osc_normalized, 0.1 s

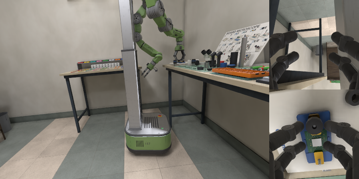R 379 216 871, 0 0 -100, 100 6 0, 29, tips 18 -22 147, 18 23 147, -18 22 147, -18 -22 147. L -10 204 733, -67 7 -74, -10 -99 0, 49, tips 18 33 147, 18 -33 146, -18 -33 146, -18 33 146. Base. Camera 42 -1208 943, -12 96 -26, 99 10 -8

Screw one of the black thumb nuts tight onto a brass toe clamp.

[0.002, -0.002, 0.000, 0.000, 0.000, 0.000, 0.54, 0.000, 0.000, 0.000, 0.000, 0.000, 0.000, 0.000, 0.000, 0.000, 0.000, 0.000, 0.000, 0.000, 0.000, 0.000, 0.000, 0.000, 0.000, 0.21, 0.000, 0.000, 0.000, 0.000, 0.000, 0.000, 0.000, 0.000, 0.000, 0.000, 0.000, 0.000, 0.000, 0.000, 0.000]
